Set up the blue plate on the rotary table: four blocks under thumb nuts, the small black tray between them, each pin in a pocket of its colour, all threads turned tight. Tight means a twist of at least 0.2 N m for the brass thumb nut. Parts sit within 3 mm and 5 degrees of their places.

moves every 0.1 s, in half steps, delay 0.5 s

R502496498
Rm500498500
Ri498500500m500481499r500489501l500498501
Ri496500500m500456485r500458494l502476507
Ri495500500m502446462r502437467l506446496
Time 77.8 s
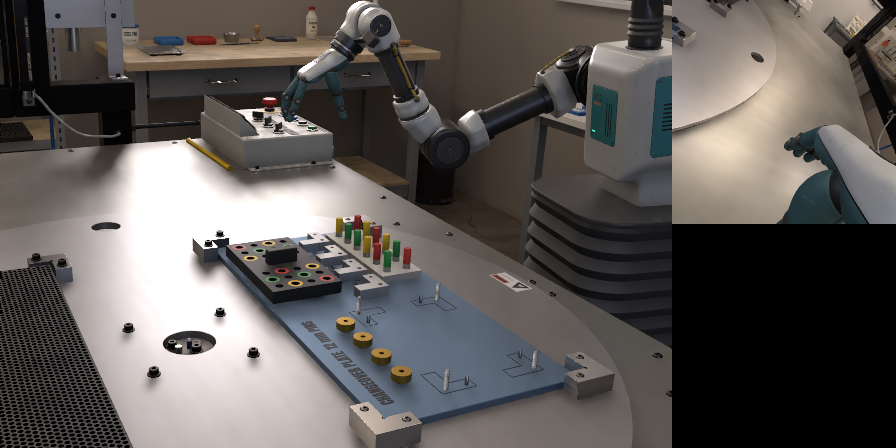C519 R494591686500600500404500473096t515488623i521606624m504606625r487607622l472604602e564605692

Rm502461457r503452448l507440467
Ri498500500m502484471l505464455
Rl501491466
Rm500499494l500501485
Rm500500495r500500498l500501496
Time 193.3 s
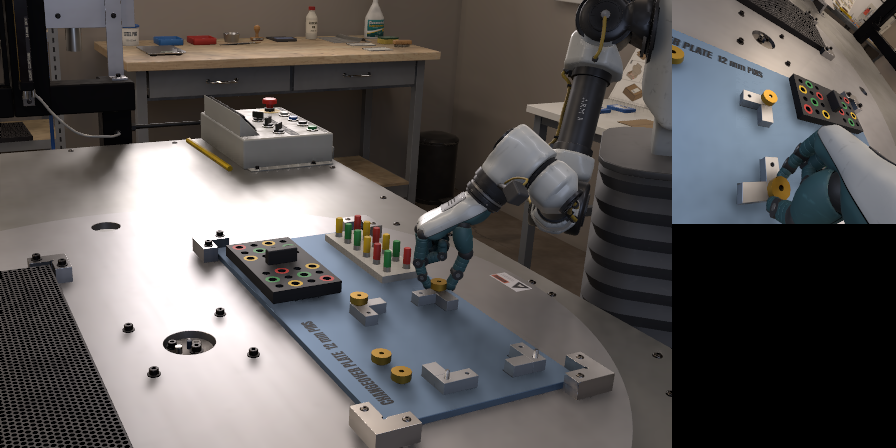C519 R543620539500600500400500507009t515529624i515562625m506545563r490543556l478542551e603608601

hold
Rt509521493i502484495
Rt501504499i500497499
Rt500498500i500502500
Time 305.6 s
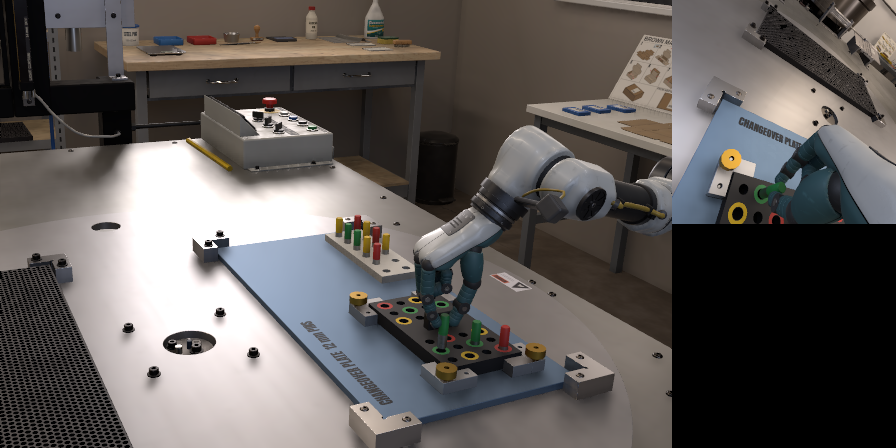C519 R538612489500600500402500480001t515535624i516556625m507545563r490542556l478542550e629582534

R502508500t502512497m500500499r500501500
hold
hold
R504496500
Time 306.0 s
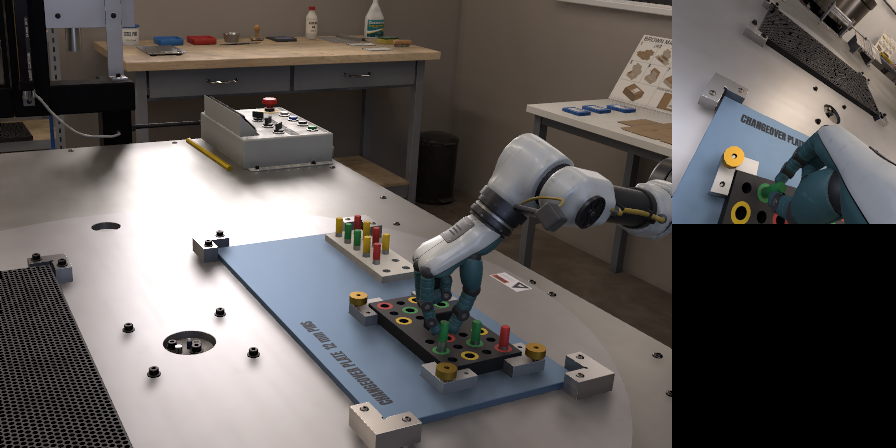C519 R539614489500600500402500480001t515535624i516556625m507545563r490542556l478542550e630582534

hold
hold
Rt501506498i501495498
Rt499500500i500499500
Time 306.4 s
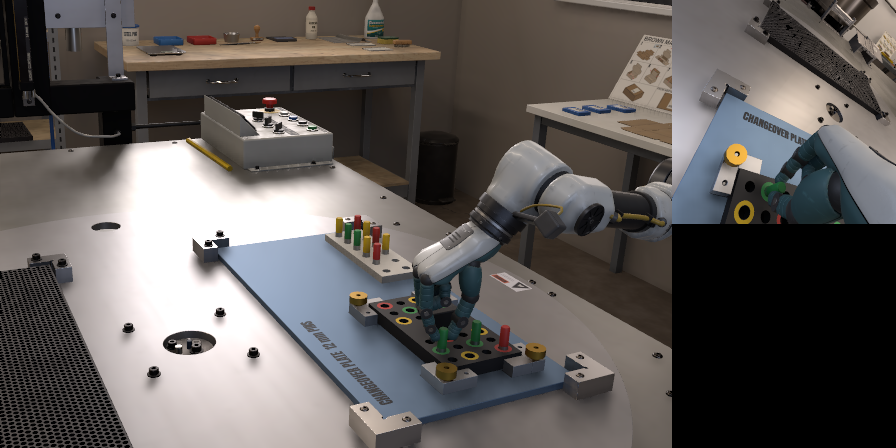C519 R538616489500600500402500480001t516535624i516557625m507545563r490543556l478542550e630583534

Rt500498500i500502500
Rt500496500i499504500
Rt500494500i499506500m500500502r500499502l500499501
Rt500496500i499505500m500497504r500497503l501497503
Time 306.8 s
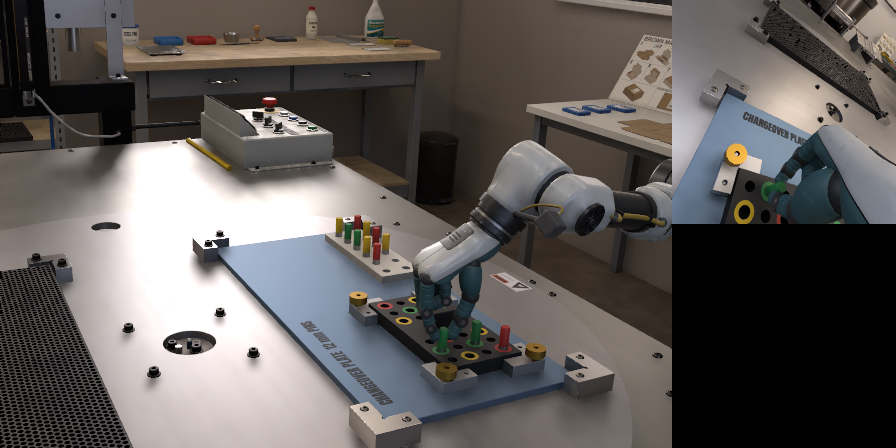C519 R539616489500600500402500480001t516535624i516557625m507545563r490543556l478542550e630583535

Rm500499504r500498506l500498503
Rm499499507r500499504l501499506
Rt500501500r500500503l501499505
Rm500501504r500500502l500500503
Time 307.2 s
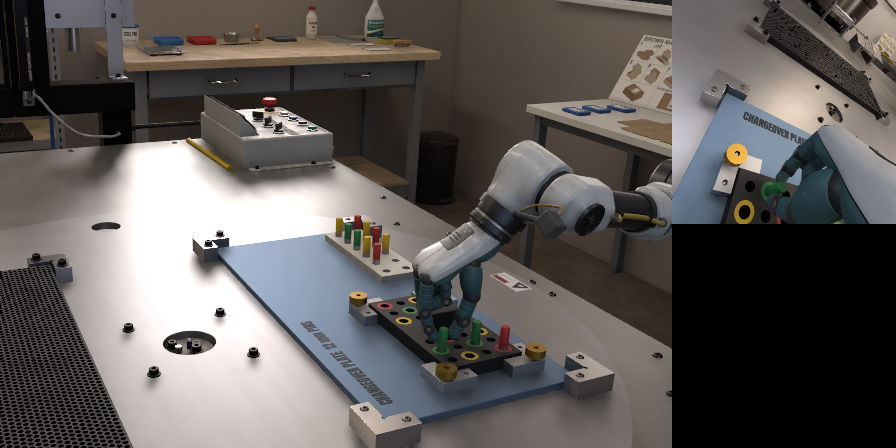C519 R539616489500600500402500480008t515531625i515562626m507545563r490543556l478542551e630583535

R502484504m500500502r500500502l500500502
R502464510m500500502r500500502l500500502
R494454534m500500502r500500502
R489464570r500500502
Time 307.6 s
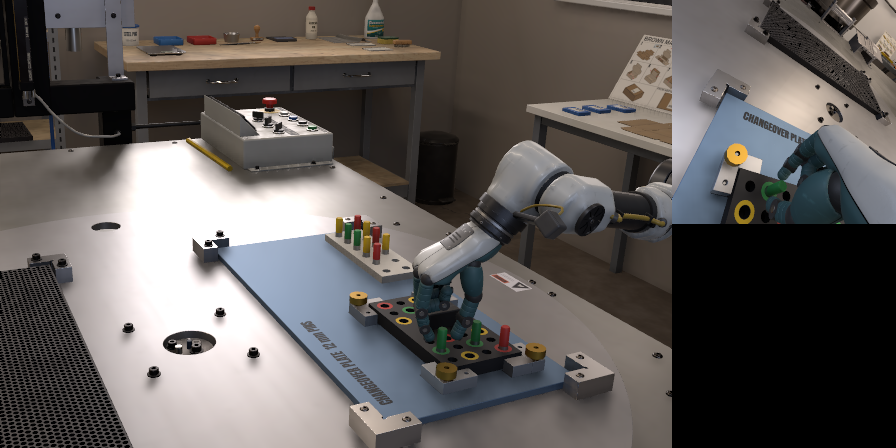C519 R539616489500600500402500480010t515529625i515565626m506543570r490540562l479540556e630583535

R481482603
R476492617m500500501
R476496621
R476496619
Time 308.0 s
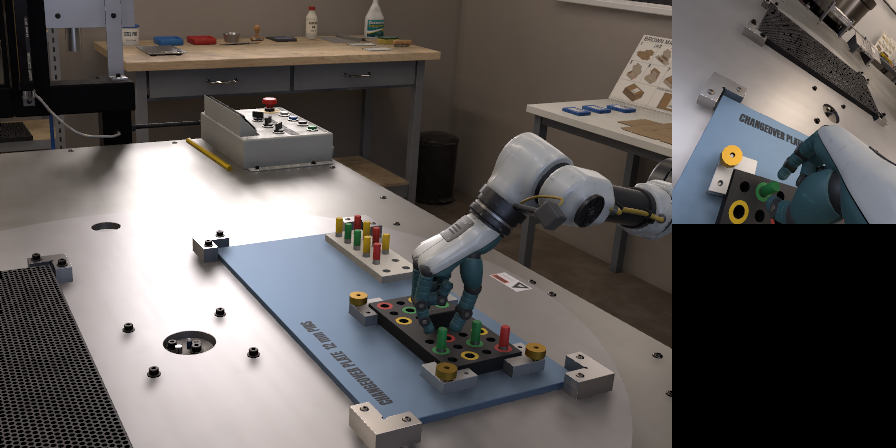C519 R538611491500600500402500480009t515530625i515565626m506543573r490540564l478539559e629583536

R478496619
R478496619
R478496621
R476496621
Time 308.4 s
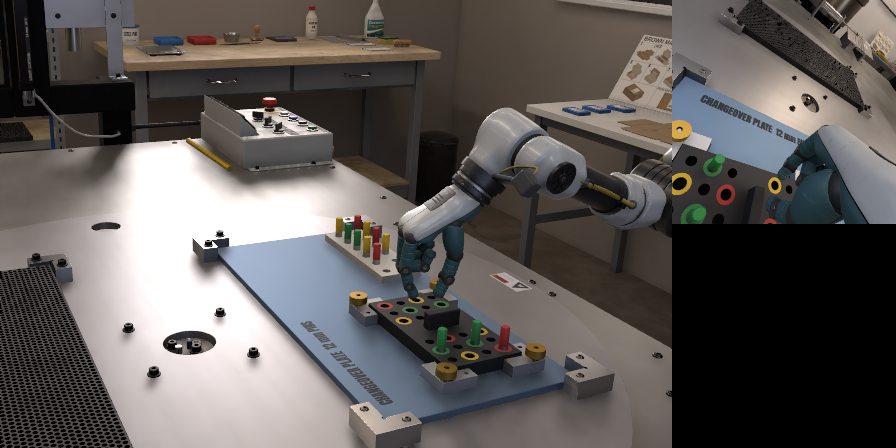C519 R534609509500600500402500480009t515530625i515565626m507543574r490540566l478539560e626587546

R476496621
R476496621
R481496609
R484498589
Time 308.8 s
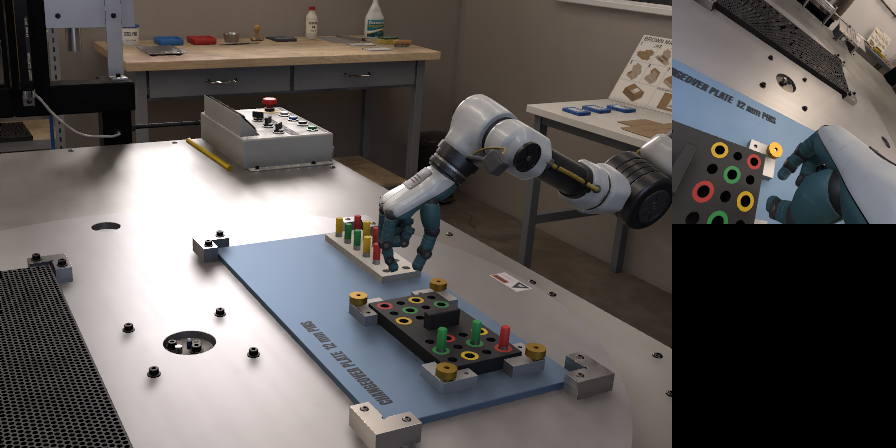C519 R529610535500600500402500480009t515530625i515565626m507543574r490540566l478539560e621590571

R491508558
R497520530
R502530510
R502532500
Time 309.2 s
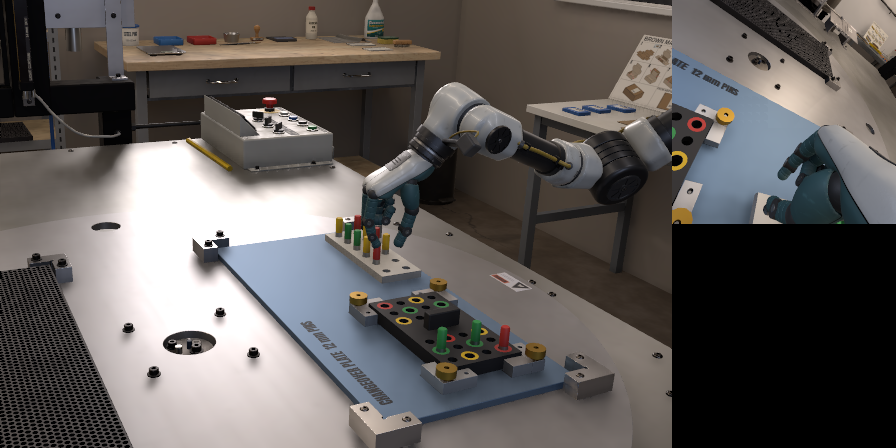C519 R523610559500600500402500480009t515530625i515565626m507543574r490540566l478539560e619585592

R502526498
R502514500
hold
hold
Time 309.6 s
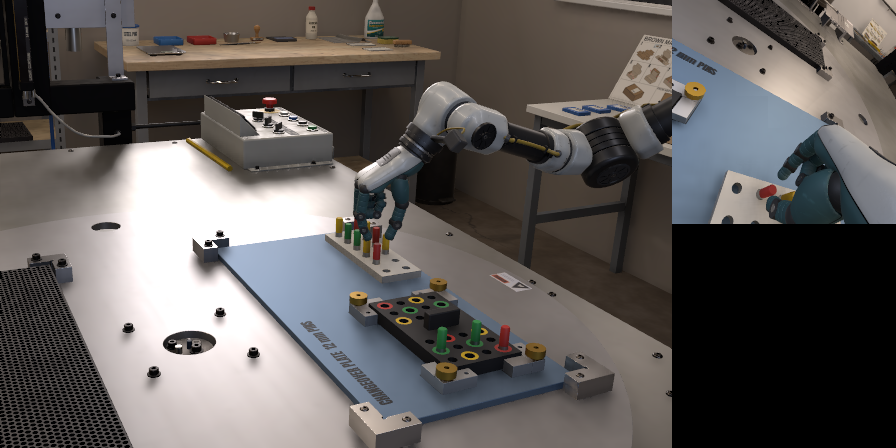C519 R522613566500600500402500480009t515530625i515565626m507543574r490540566l478539560e619584599

hold
Rt500505500i501494500
hold
Rt500505500i501494500
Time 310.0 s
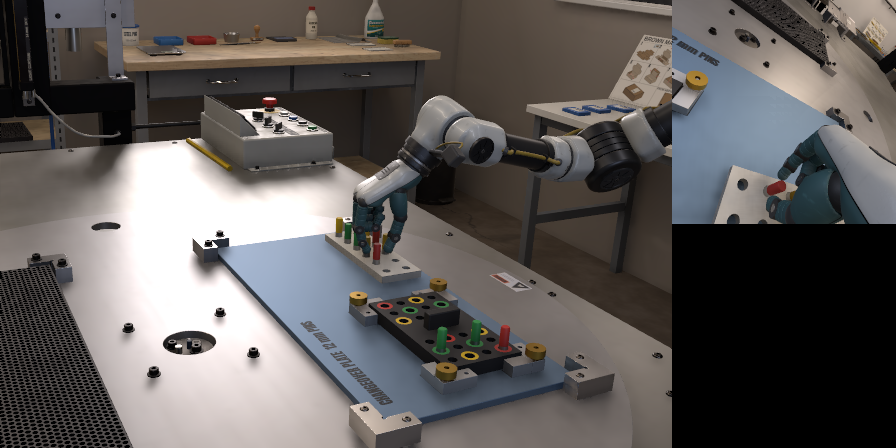C519 R522617567500600500402500480009t515530625i515565626m507543574r490540566l478539560e620585598

Rt500505500i501494500
Rt500501500i500498500
Rt500505498i500495498m500500499
Rt500509497i501491496m500500497r500500497l500500498
Rt501512496i502488496l501500497
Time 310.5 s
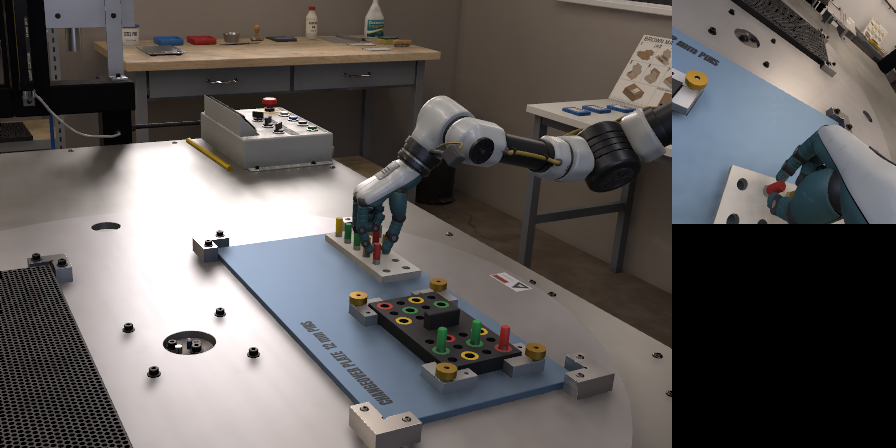C519 R522617566500600500402500480002t515534625i516559626m507543574r490540566l478539560e620585598

R504492498i502489496m500500497r500500497
R504476498t501512496i502489496m500500497r500500497l501501497
R504454496m500500497
R507430484m500500497r500500497l500500498
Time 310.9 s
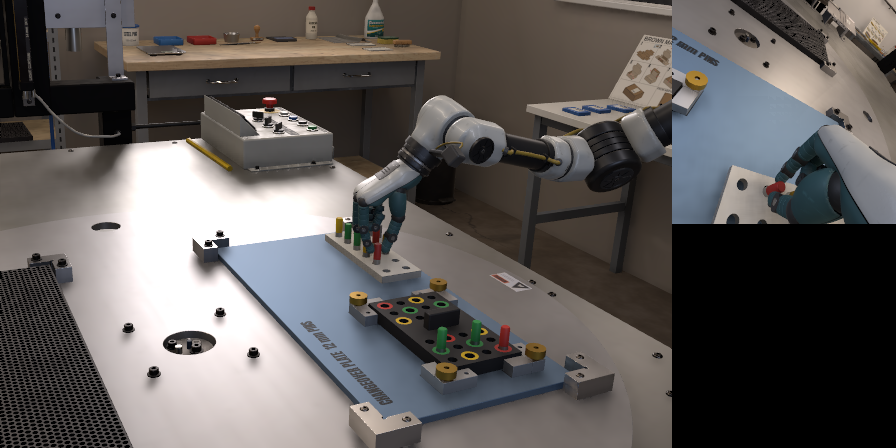C519 R522617566500600500402500480001t515535624i516558626m507544573r490540565l478539559e620585598

R514420465i502488496m500500497r500500497l500500498
R523438431
R531468399m500500497r499501498l500501498
R536490380500500500500
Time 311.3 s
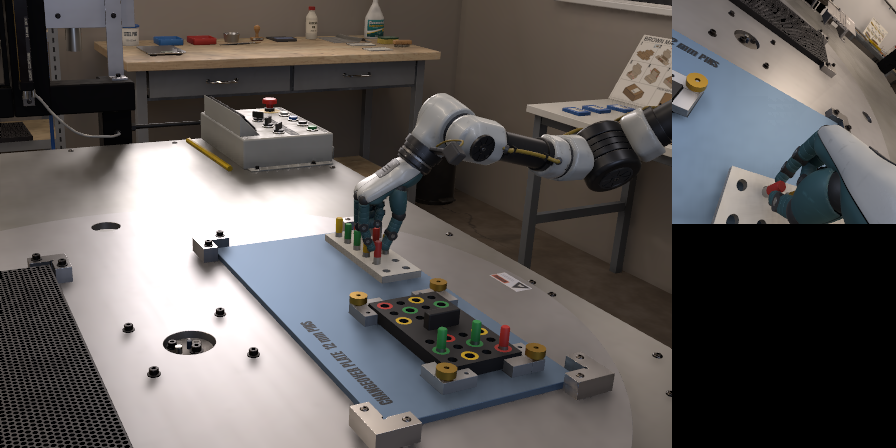C519 R522615566500600500402500480000t515536624i516557625m507544570r491540561l479540556e620585598

R536496378
R538496378t502511497m500501498r500501499l500501499
R538496380
R538496380
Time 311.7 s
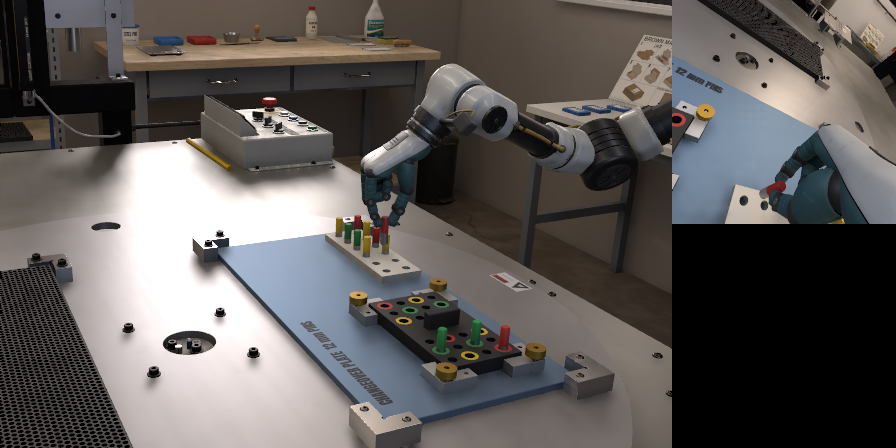C519 R525603555500600500402500480000t515536624i516558626m507544566r490540558l479540553e618585590

R538496382r500501499l500500499
R538496380
R538498382
R531512399
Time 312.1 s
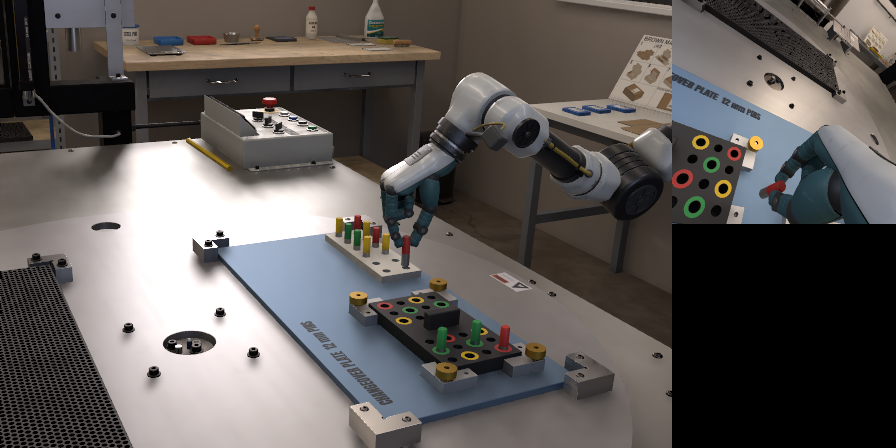C519 R531603534500600500402500481000t515536624i516557626m507545564r490541557l478541552e620589573

R526530425
R514538461
R507534486
R502520500
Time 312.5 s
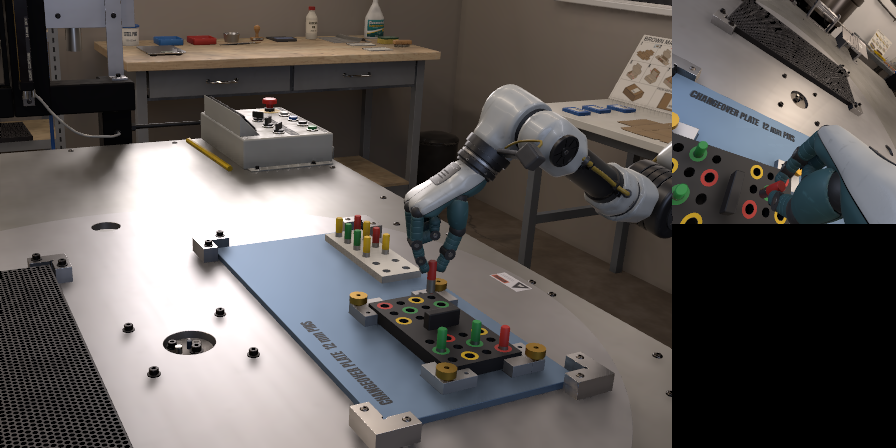C519 R539603508500600500402500481001t515536624i516557626m507545563r490542556l478542551e627588547

R504508500
hold
hold
hold
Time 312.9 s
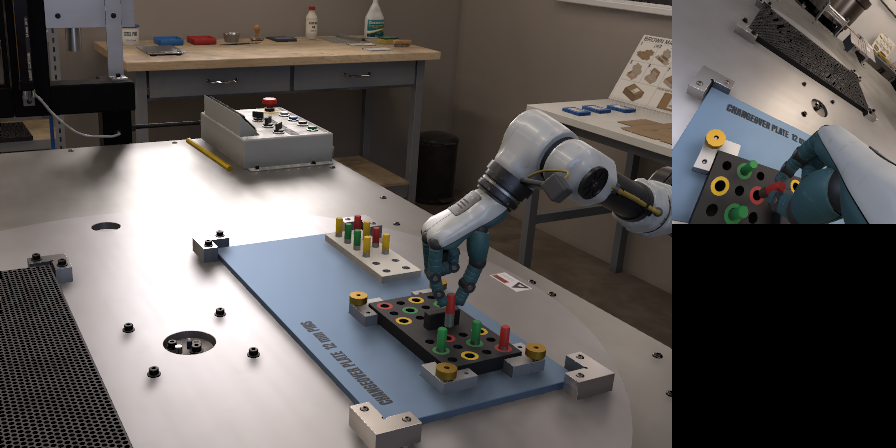C519 R541610498500600500402500481001t515536624i516557626m507545563r490542556l478542551e631588540

R502496500
hold
R502500500
R502504500
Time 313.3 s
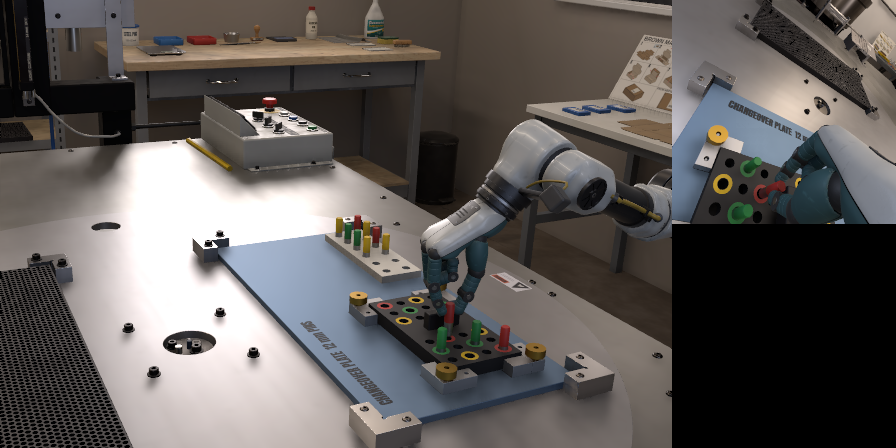C519 R542611498500600500402500481001t515536624i516557626m507545563r490542556l478542551e631588540

R502508500
R502508500
R504508500
R504508500
R504508500
R502508500
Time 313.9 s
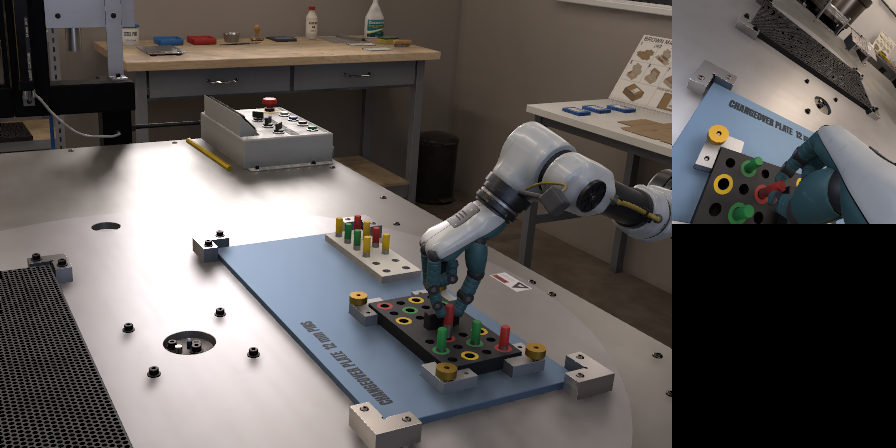C519 R541612498500600500402500480001t515536624i516557626m507545563r490542556l478542551e631589541

R502506500
hold
hold
hold
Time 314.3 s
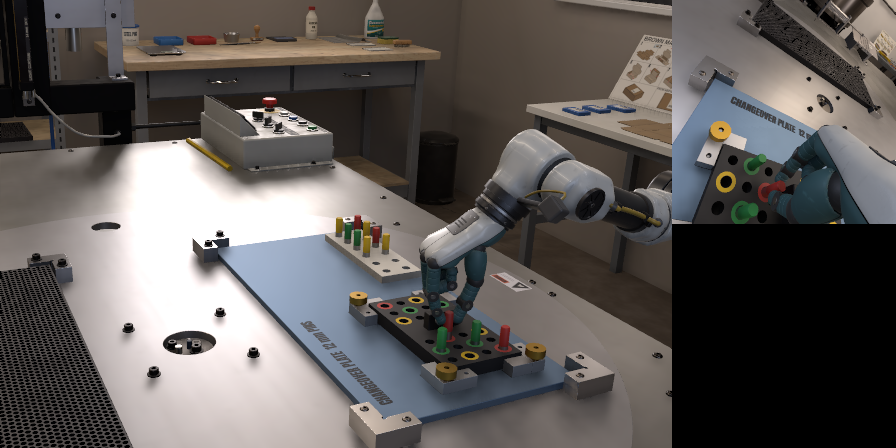C519 R541615498500600500402500481001t515536624i516557626m507545563r490542556l478542551e632589541

hold
hold
hold
R502498500
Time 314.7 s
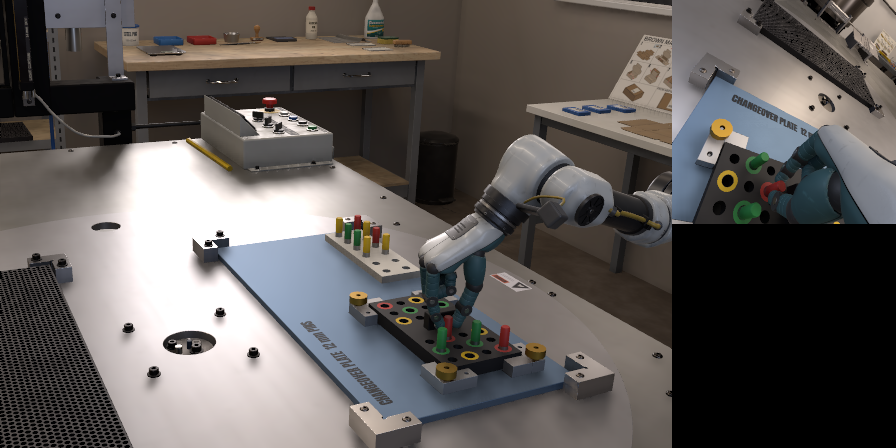C519 R541616498500600500402500480001t515536624i516557626m507545563r490542556l478542551e632590541

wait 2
R504498500
hold
Rt501506498i501494498
Rt500499500i500499500
Rt500498500i500502500
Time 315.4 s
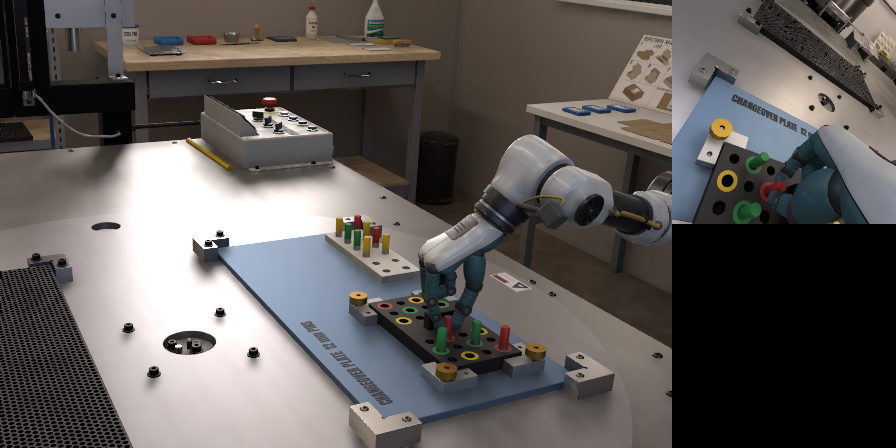C519 R541616498500600500402500480000t515536624i516557626m507545563r490542556l478542551e632590541

Rt500496500i499504500
Rt500495500i499506500m500500502r500499502l500499501
Ri499505500m500500504r500498506l501497503
Rt500498500m500499504r500499505l501498505
